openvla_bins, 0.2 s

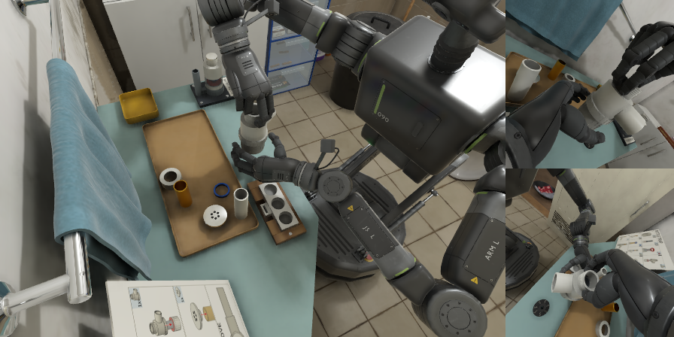R 5 -124 615, -2 56 82, 51 72 -48, 33, tips 10 23 123, 25 69 125, 6 71 125, -10 43 56, -22 41 51. L 4 -65 687, -40 -64 66, 91 -31 26, 83, tips 15 2 124, 21 -95 125, 4 -96 125, -12 -97 122, -28 -97 106. Base. Camera 1392, 4 -57 -82

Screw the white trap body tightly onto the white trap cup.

128 128 128 127 129 126 47 128 128 128 128 128 128 128 128 128 128 128 128 128 128 128 127 127 128 128 128 128 220 128 128 128 128 128 128 128 128 128 128 128 128 128 128 128 128 128 128
